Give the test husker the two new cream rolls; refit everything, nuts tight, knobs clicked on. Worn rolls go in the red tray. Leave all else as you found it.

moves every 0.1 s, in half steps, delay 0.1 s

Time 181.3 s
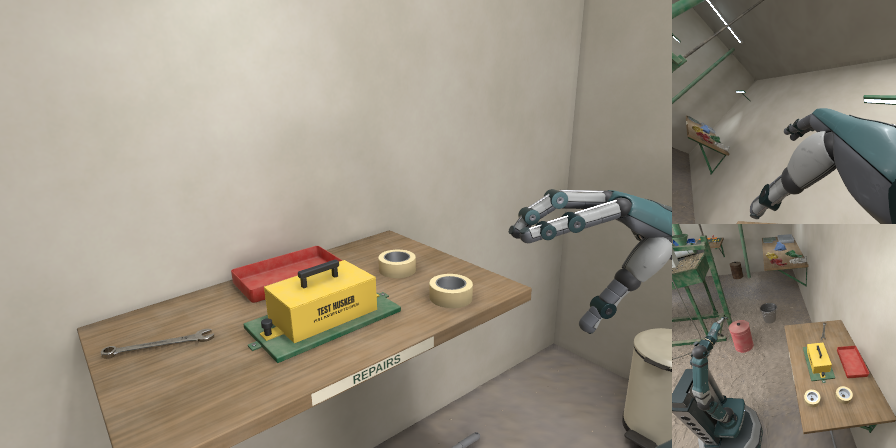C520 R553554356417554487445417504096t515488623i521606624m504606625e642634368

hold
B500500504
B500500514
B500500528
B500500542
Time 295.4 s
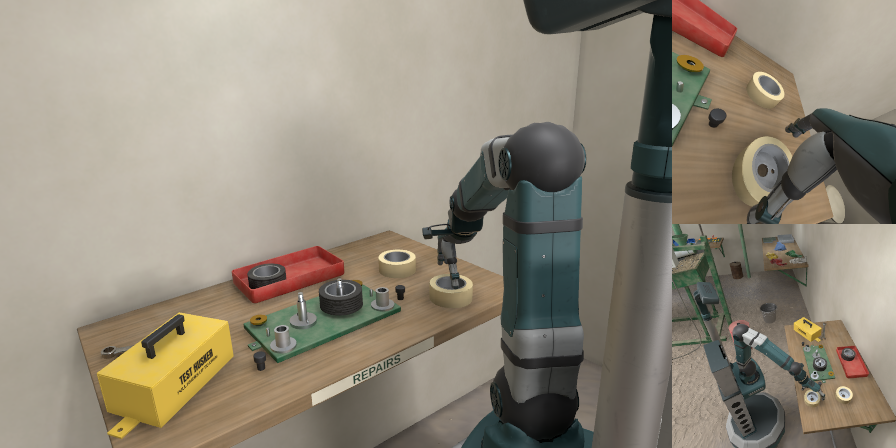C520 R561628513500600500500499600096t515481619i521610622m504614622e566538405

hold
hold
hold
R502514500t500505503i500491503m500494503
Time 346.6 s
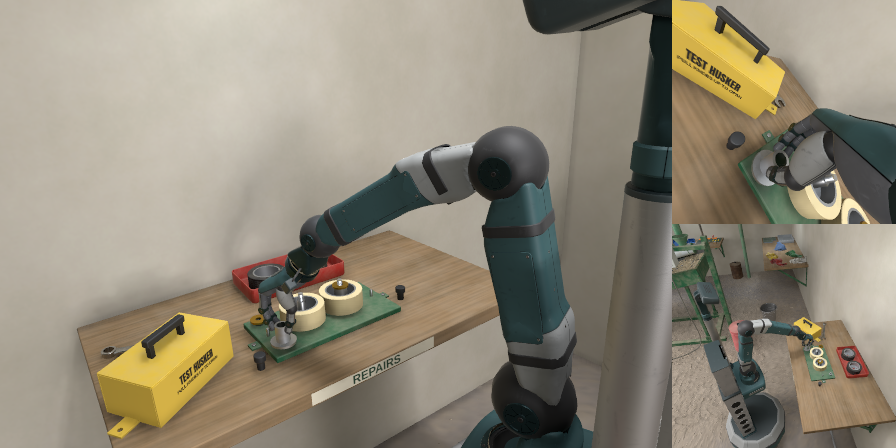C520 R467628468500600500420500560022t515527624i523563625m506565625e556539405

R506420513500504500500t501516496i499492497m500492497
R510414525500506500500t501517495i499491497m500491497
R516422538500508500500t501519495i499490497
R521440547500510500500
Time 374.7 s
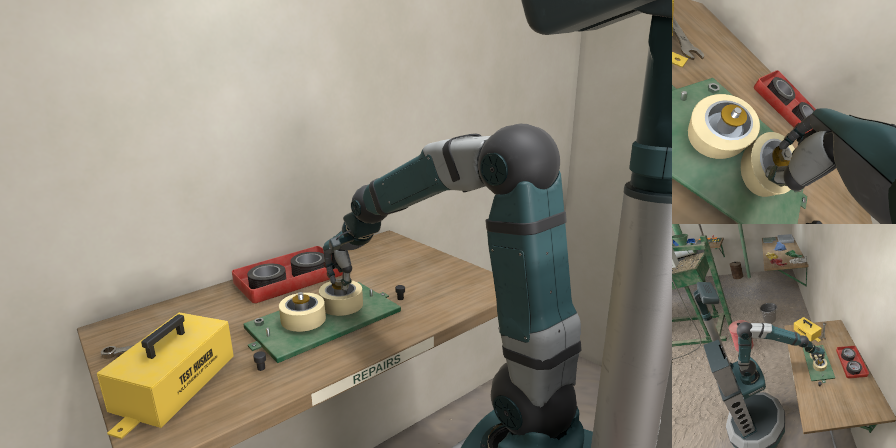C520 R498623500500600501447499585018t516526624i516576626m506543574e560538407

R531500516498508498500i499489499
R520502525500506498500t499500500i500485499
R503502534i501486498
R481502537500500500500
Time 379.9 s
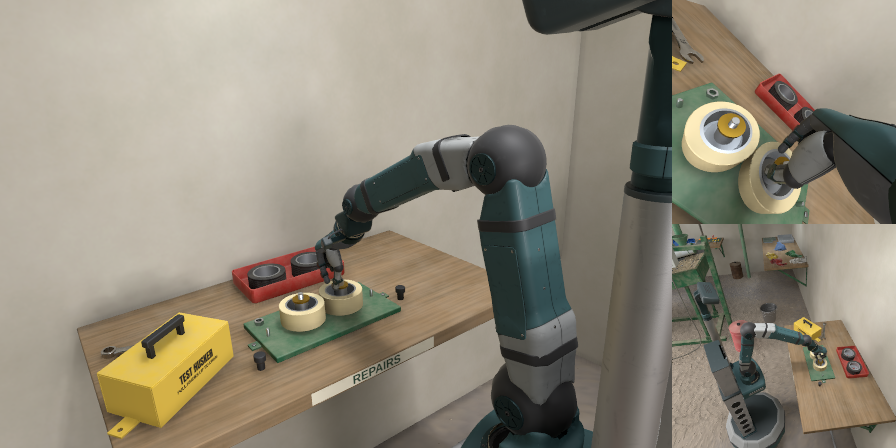C520 R494623501500600500445500583012t519529624i516567626m506544574e558539411

R534500499500508500500t496497500
R530502512498508500500i499497499
R535502517498508498500t499499500i499493498
R531502522500506498500i498489498
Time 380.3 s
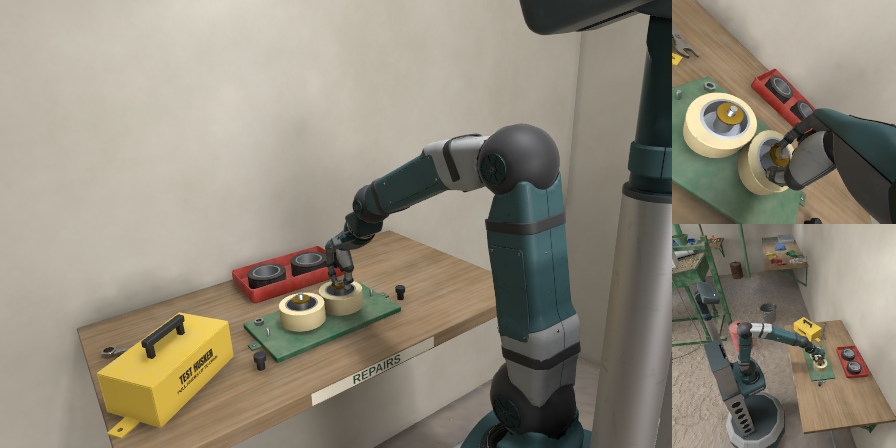C520 R499623500500600500449499586020t516526624i518578627m506544574e560538407

R521502531500506500500i499485498
R504500530i499488498
Ri499498500
R501500506i500503501
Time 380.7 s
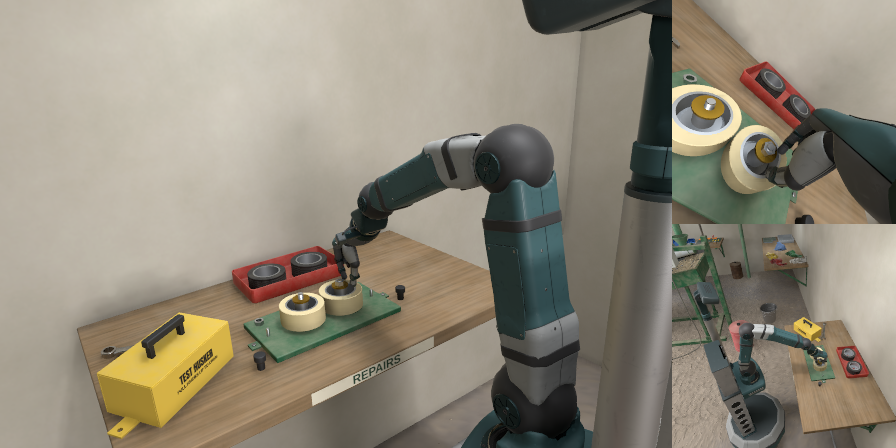C520 R502623506500600500452500588013t516526624i515564624m506543574e560539410

R500500500500500500500
hold
R502490500i500501500
R500474500
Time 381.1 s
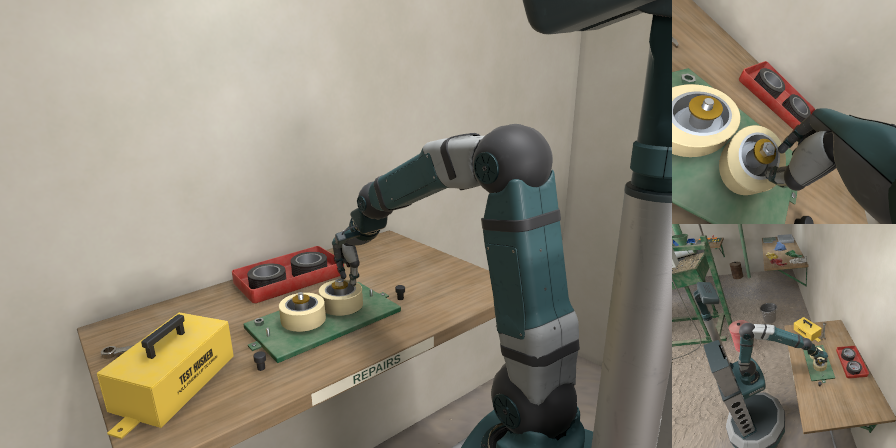C520 R502623506500600500452500588015t516526624i515568626m506543574e559539410

R492464497500498500500
R477462495500494500500
R454466491500490500500
R431470484500486500500
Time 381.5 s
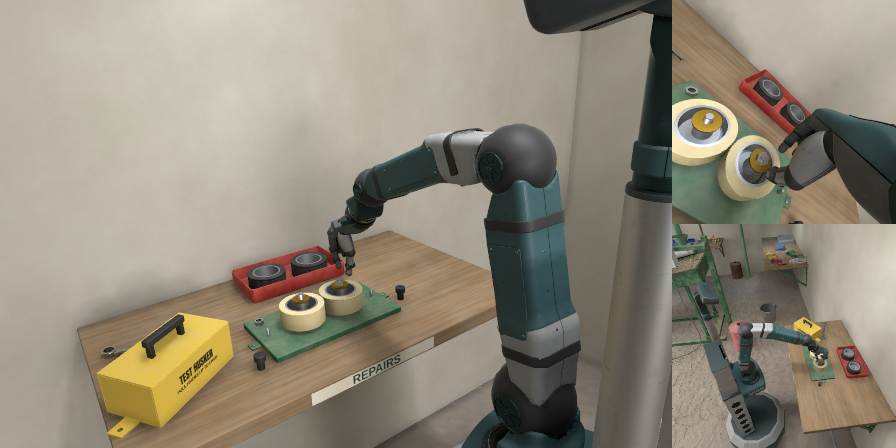C520 R499615505500600500449500586015t516526624i515568626m506544574e560539409

R414480478500482500500
R405488476500480500500
R401500476500480500500
R399510474500482500500
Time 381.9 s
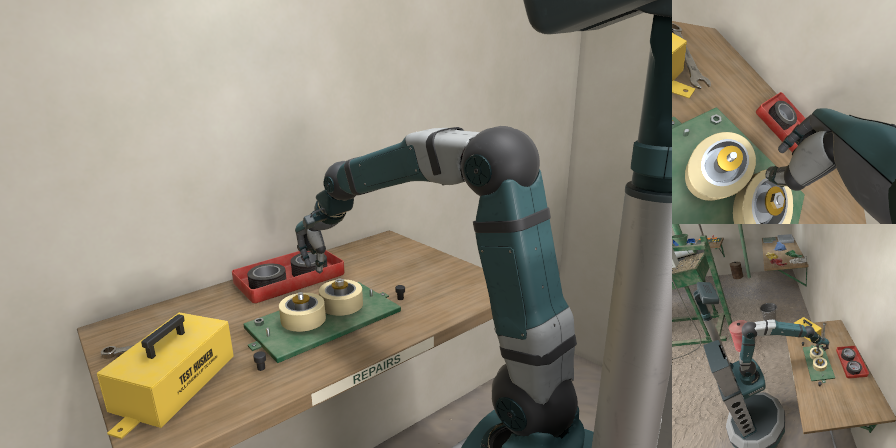C520 R481612501501600500438500578015t516526624i515568626m506544574e556540412

R401522474500482502500
R407534475500484502500
R420548477500488502500
R439560483500490502500
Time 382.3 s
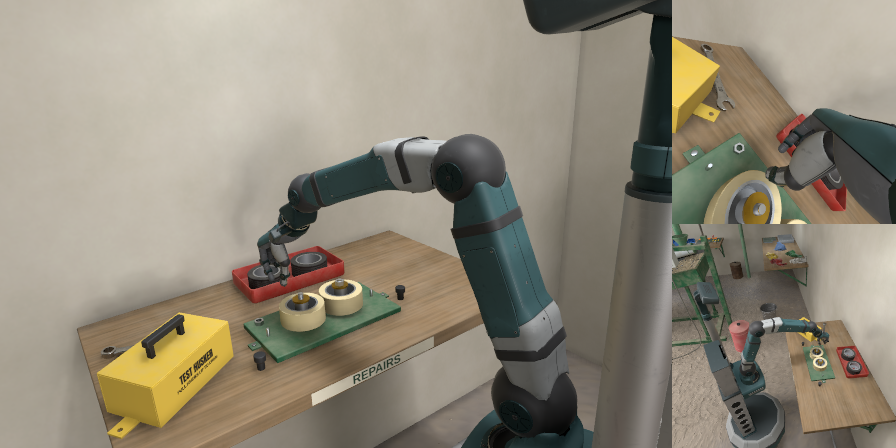C520 R461617496501600500428500570015t516526624i515568626m506544574e546543418

R460562488500494500500
R478556491500496500500
R489538496
R495518497
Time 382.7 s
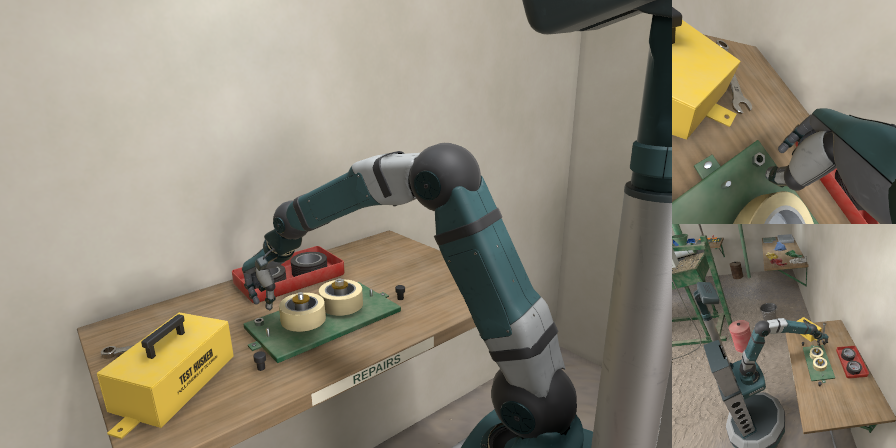C520 R454630494501600500425500567015t516526624i515568626m506544574e539546422

R500504498
hold
hold
R493506495
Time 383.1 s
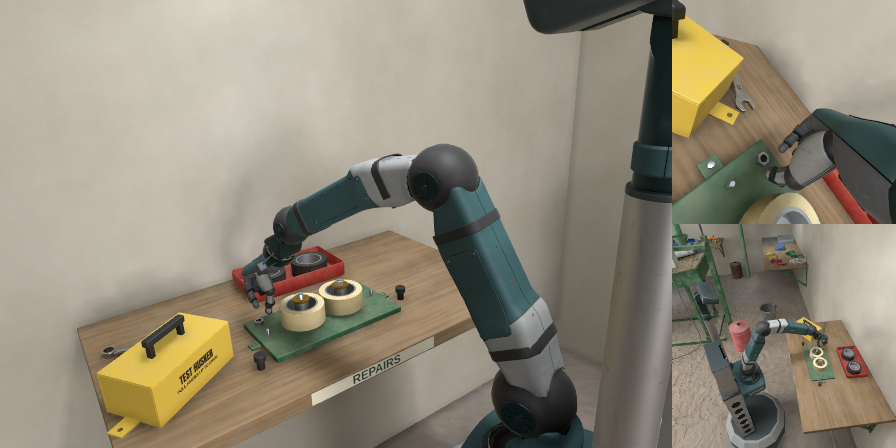C520 R454631493500600500425500567015t516526624i515568626m506544574e539546422

R488514490500498500500
R488522490500498500500
R493524493
R497524496
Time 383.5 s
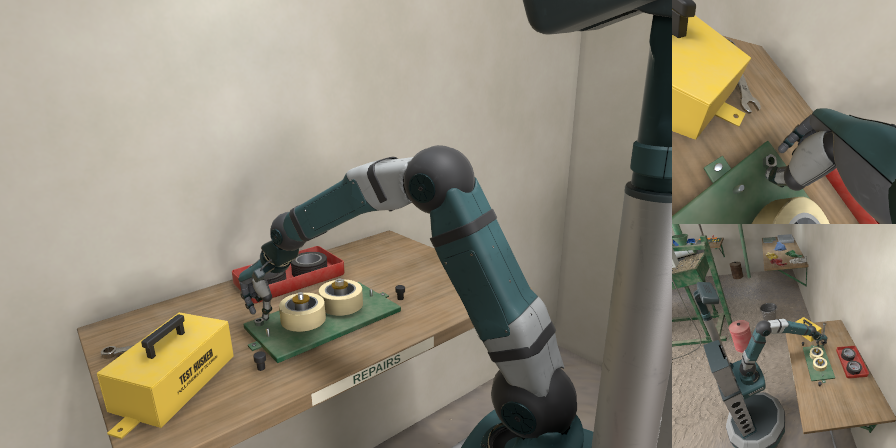C520 R452634492500600500425500566015t516526624i515568626m506544574e537547422

R500520498500500500500
R500510500
hold
R500500500
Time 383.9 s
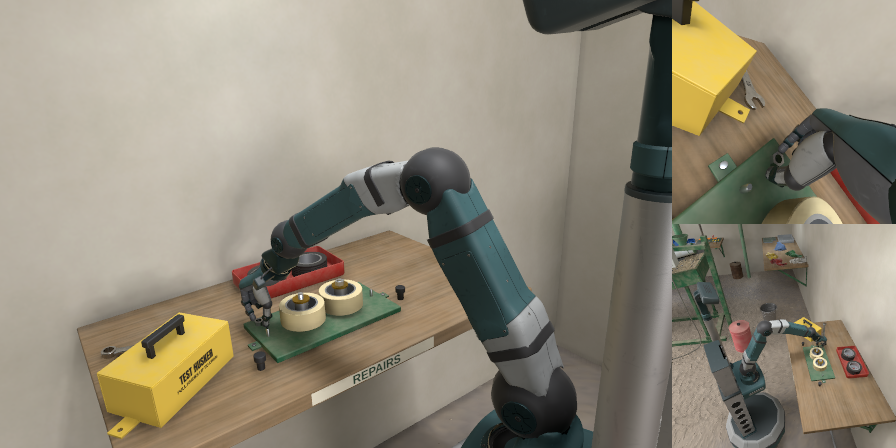C520 R451638491500600500425500566015t516526624i515568626m506544574e536548423

hold
Rt500505500i500495500
hold
Rt500505500i500494500
Rt499504500i500494500
Rt499504500i500494500
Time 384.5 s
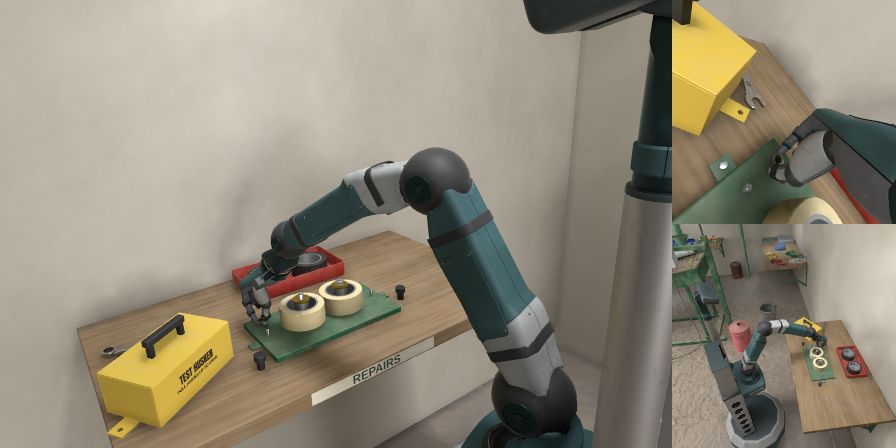C520 R451638491500600500425500566008t516531625i515563626m506544574e536548423

Rt500504498i501495498
Rt501509497i501491496m500500497
Rt502514495i502488495
R500498500m500500497
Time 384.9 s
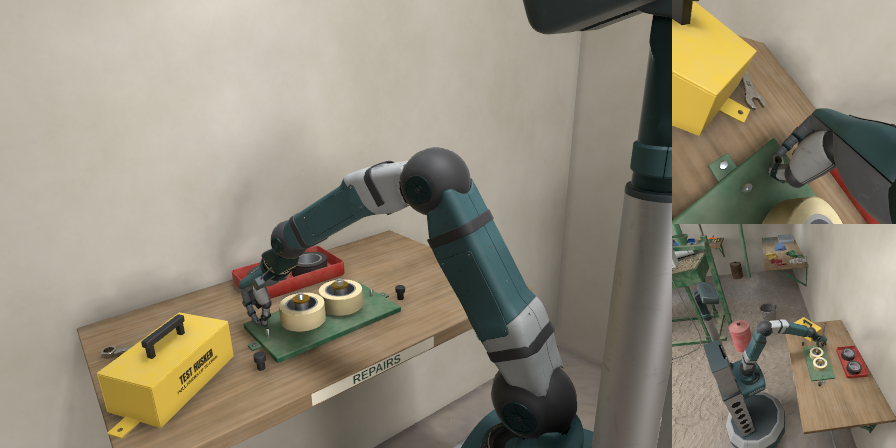C520 R451638491500600500425500566006t515531624i516561625m506544573e536548423

R500488500t501513496m500500497
R502476500m500500497
R508456501t501512497i502488496m500500497
R518440499500502500500
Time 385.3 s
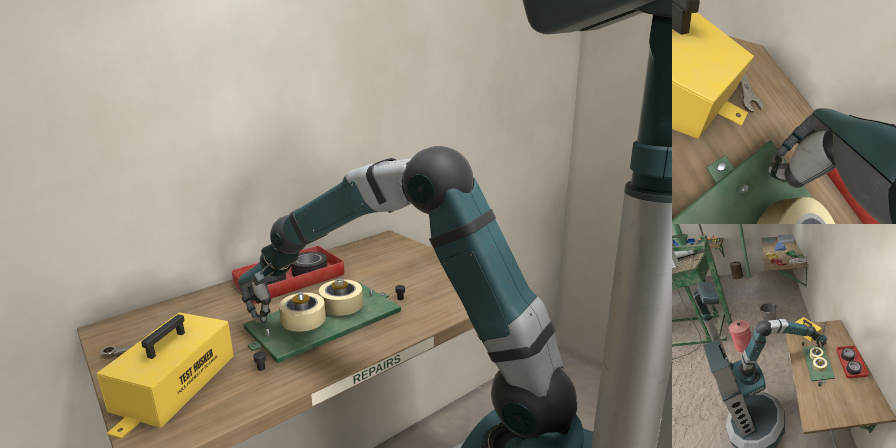C520 R452634491500600500425500566005t516532624i516561625m506544569e537547423

R538428498500504500500m500500497
R560426497500508500500
R576438495500510500500m500500497
R580456496500510498500
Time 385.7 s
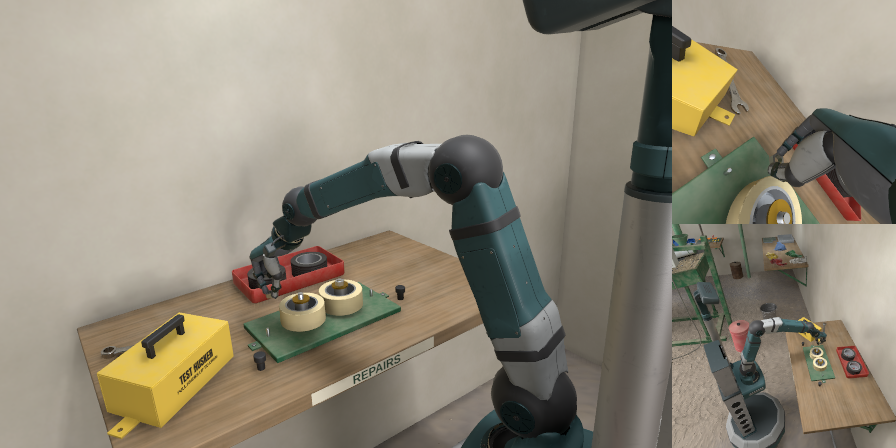C520 R462619491499600500427499569005t516532624i516561625m506544566e545543417

R570478498500510498500m500500497
R557498500500508500500
R534516499
R516526502500502498500
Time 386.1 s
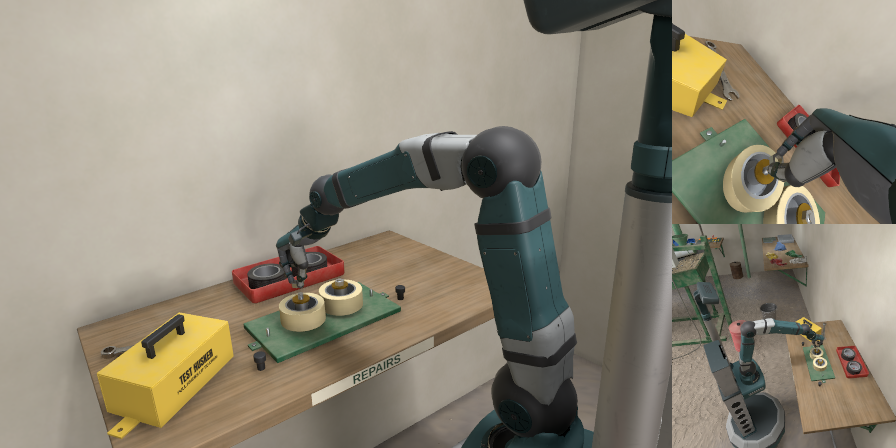C520 R475616490499600501432499573005t516532624i516561625m506544563e555539409

R505520503
hold
hold
hold
R500502500
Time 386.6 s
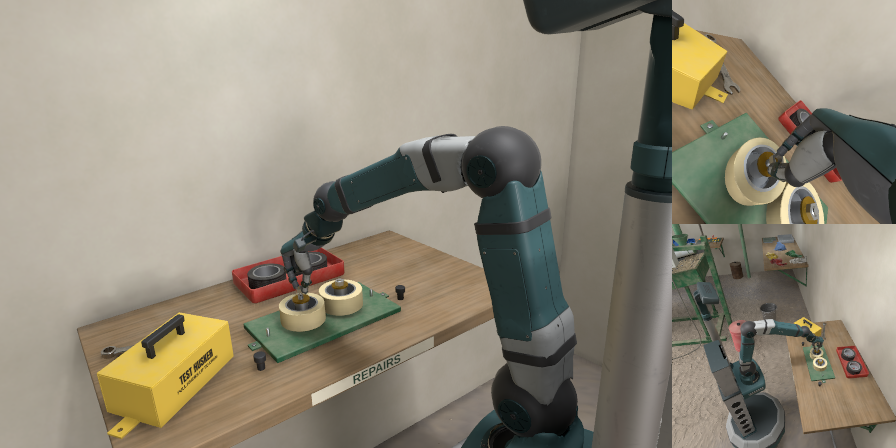C520 R476619491500600500432500574005t516532624i516561625m506544563e555539410

hold
R498504500
R498508500
R500510500
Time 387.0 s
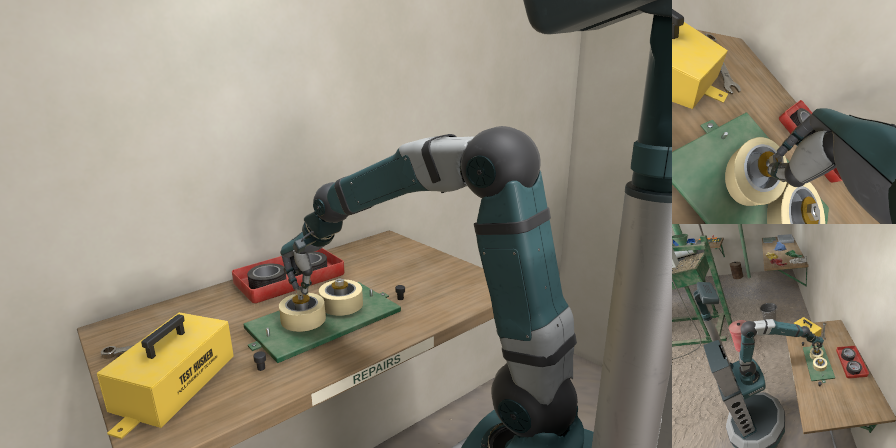C520 R476620491500600500432500574005t516532624i516561625m506544563e555539410

R500508498
R500506500
R500506500
hold
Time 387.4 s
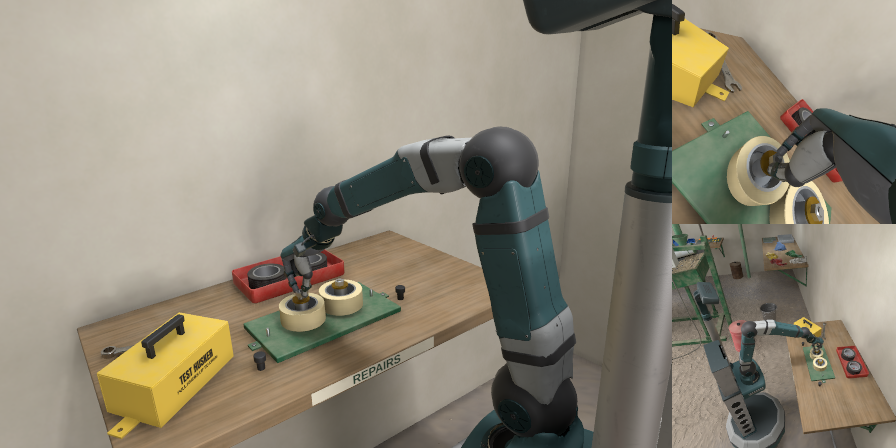C520 R476621491500600500432500574005t516532624i516561625m506544563e555539410

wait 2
R500502500t501506498i501494498
Rt500499500i500499500
Rt500498500i500502500
R497500496t500496500i500504500
R487502482500496500500t500495500i500505500m500500502
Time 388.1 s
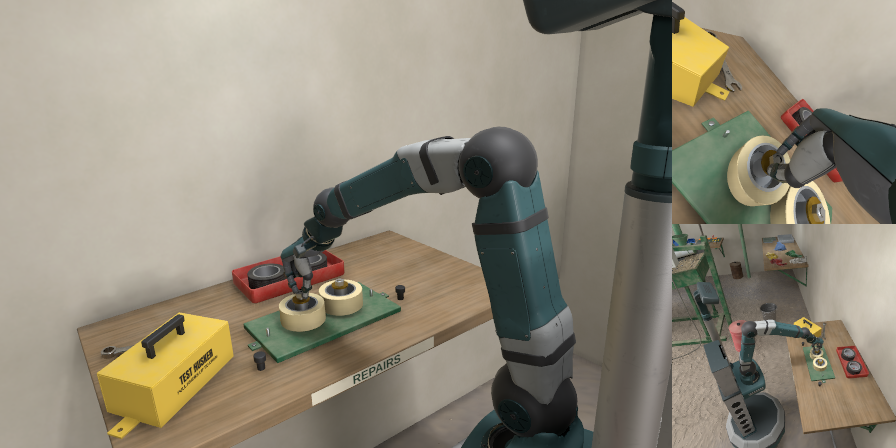C520 R476622490500600500432500574008t516530624i515563625m506544563e554540410

R479502469500492500500i500505500m500499507
R500502470i500503500m500498507
R523500480500502500500m500500506
R527498502500506500500m500501504
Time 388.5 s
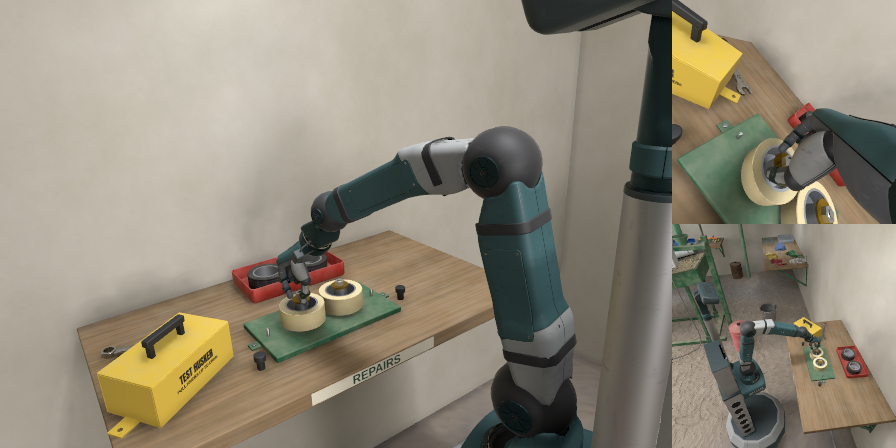C520 R475622485500600500430500571014t515526624i515569625m506542569e555539408

R517500522500506500500m500501504
R524502523500508500500i499498500
R537500521500508500500
R535500529500508498500i499492499
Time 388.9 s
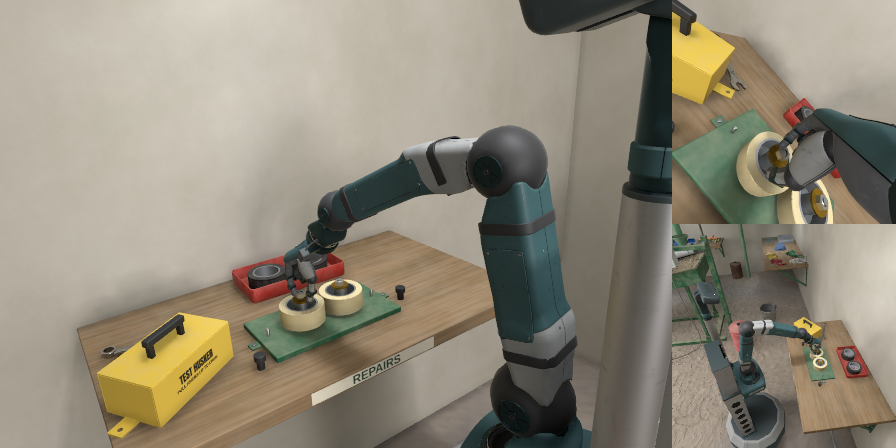C520 R479622488499600500433499574020t515526624i516577627m506543574e557539407

R512500541500508498500i499487498
R478502540500502500500
R456502531500496500500i500499500
R462500504500494500500i500502500
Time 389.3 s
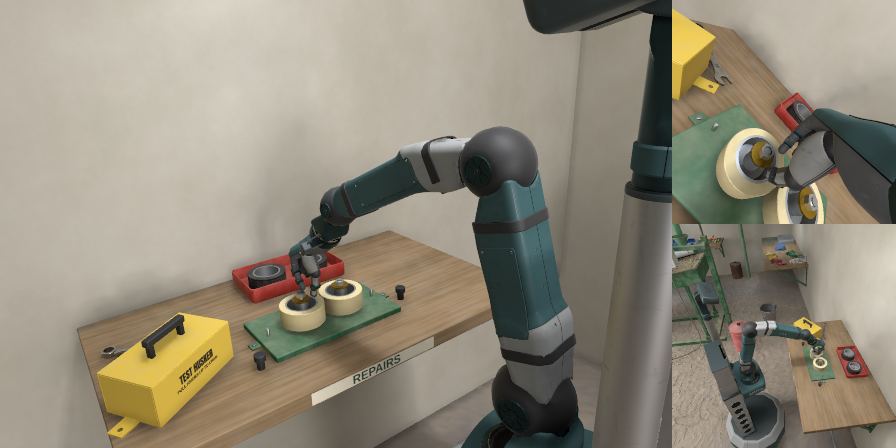C520 R478622495500600500435500576014t515525624i515566625m506543574e555540411

R477500481500494500500
R475498479500494502500
R467500485500494502500t506503500
R474500476500492500500t507507500
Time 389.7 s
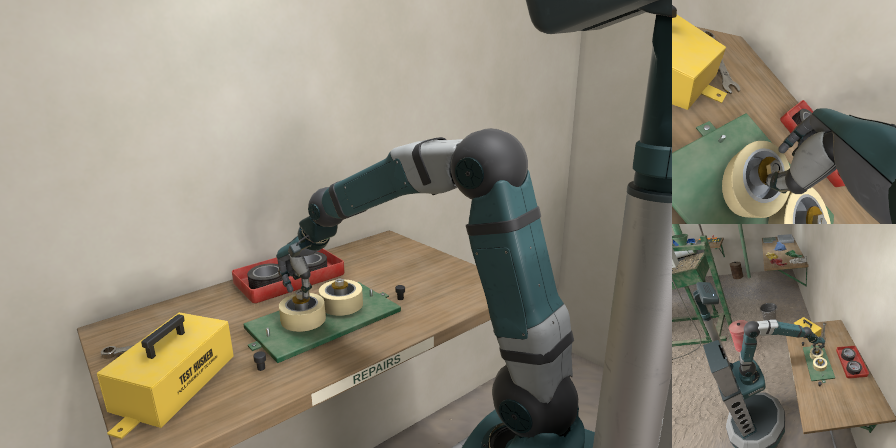C520 R472622492500600500432500573023t511518625i515568625m506543574e552540413

R495498464500494500500t505510499
R525498462t502506499
R544500471500504500500t499501500
R540502496500506500500t498498500
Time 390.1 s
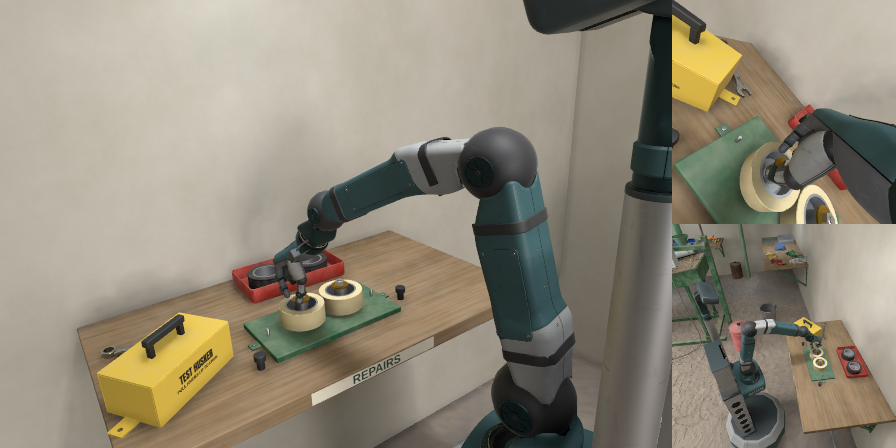C520 R474622486500600500430500571013t517527624i515568625m506543574e554539410

R525500519500508500500
R526500523500508500500i499500500
R537502521500508500500
R533502530500508498500i499492499
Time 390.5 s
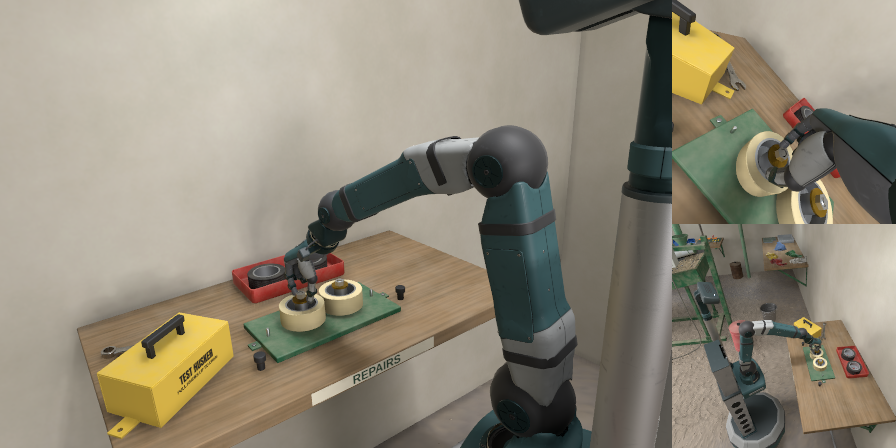C520 R479622488499600500433499574020t515525624i515577626m506543574e557539407

R512502539498508498500i500488499
R478500540500502500500
R456500531500496500500i500499500
R462500504500494500500i500501500
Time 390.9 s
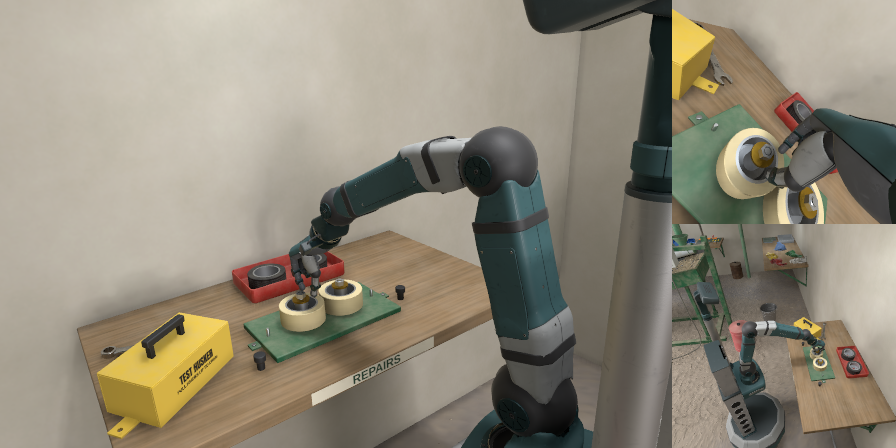C520 R478622495500600500435500576015t515525624i515566625m506543574e555540411

R477500481500494500500i500502500
R475498479502492502500
R467500485502492500500t506503500
R474500476500494500500t507507500
